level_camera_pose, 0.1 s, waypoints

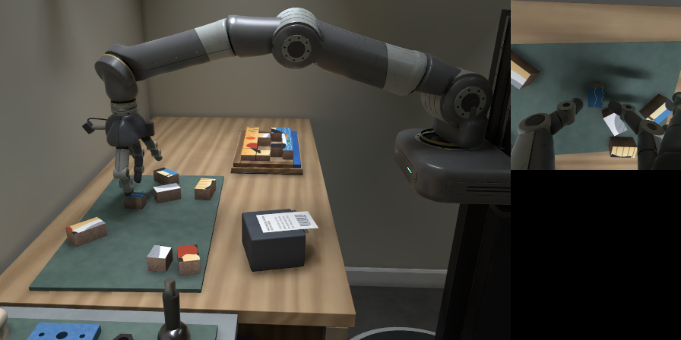R -301 445 1050, 0 100 5, 9 -5 99, 44, tips 0 -35 176, 30 125 157, 0 32 178, -30 125 157. Base. Camera 527, 0 37 93, 100 0 0
R425611512500600505509495599044t500500500i500500500m500500500r500500500 B500500500

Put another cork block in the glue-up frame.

R425617513501600505510495599044t500499501i500500501
